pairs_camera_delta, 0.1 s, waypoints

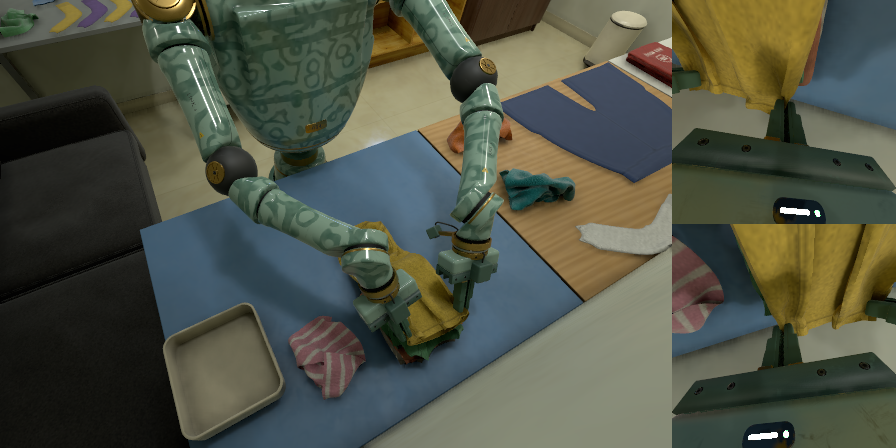R 130 210 639, 40 78 48, 83 -53 17, 3. L 256 164 673, 1 93 37, 92 -15 36, 3. Base. Camera 746, 2 -56 -83

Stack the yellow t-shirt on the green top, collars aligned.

R: position x=+0 y=+4 z=+2 rotation rx=-0.7 ry=+0.1 rz=-0.4 grip=-3 | L: position x=+2 y=+4 z=+2 rotation rx=-0.5 ry=+0.2 rz=-0.2 grip=-1 | base forward=+0 left=+0 turn_left=+0.0
